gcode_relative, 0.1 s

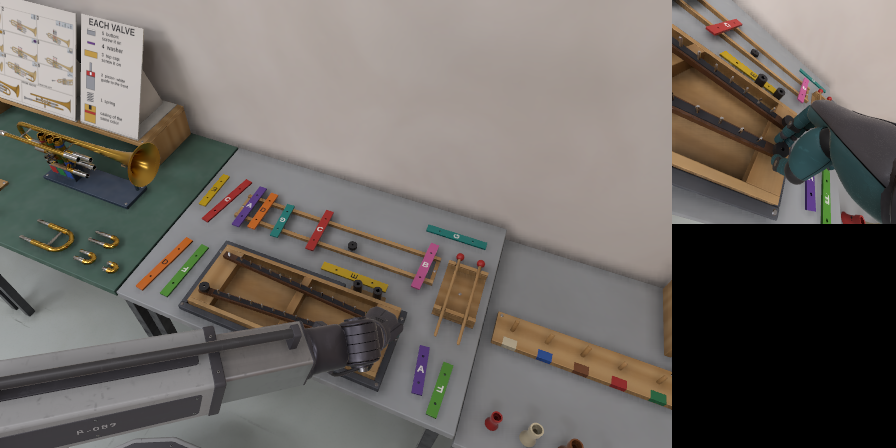R 659 -220 64, -2 0 -100, 97 23 -1, 17, tips 14 32 121, 24 62 123, 6 65 123, -8 28 65, -17 31 57. Base. Camera 263 -474 1000, 48 43 -76, 68 -74 1

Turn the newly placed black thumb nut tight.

G91 G1 X-0.2 Y0.4 Z0.0 A0.0 B0.3 C-10.2 S1.4
M100 (thumb) 0.7 -1.8 -0.1
